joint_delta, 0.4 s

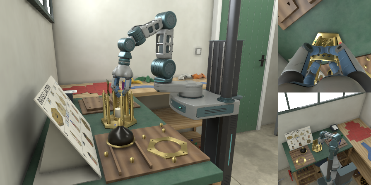R joints 22 -39 -10 134 3 48 -95, 491 12 135, 15 1 -99, -35 94 -4, 2, tips 0 -11 155, 11 0 157, 0 11 156, -11 0 156. Torso joints 585. Base. Camera 693 1013 394, -28 -93 -24, -96 30 -1

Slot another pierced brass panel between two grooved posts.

R500500504507499489501498t500509495i482501489m501482489r518501489 B500500500
